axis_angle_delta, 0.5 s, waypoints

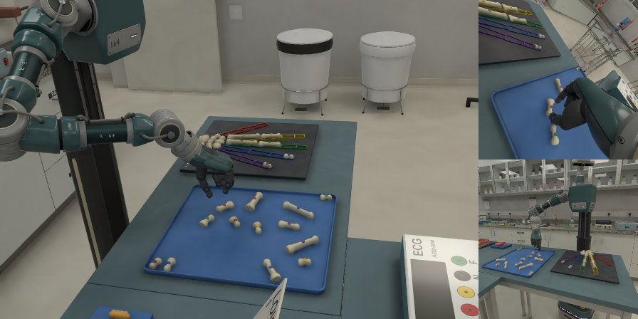R 459 -130 60, -1 0 -100, 68 74 0, 13, tips 15 27 125, 15 67 126, 6 43 74, -10 40 66, -21 39 59. Base. Camera 1037 -984 687, -45 76 -47, 87 48 -6

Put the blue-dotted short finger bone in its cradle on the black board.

position: 1.6 -19.6 -0.7; rotation: -0.01 0.01 -1.00 30.0; gripper: 1.3; thumb: 0.0 -0.1 0.0; index: 0.0 0.0 0.0; middle: 0.0 0.0 0.0; ring: 0.0 0.0 0.0; little: 0.0 0.1 -0.1
base: 0.0 0.0 0.0
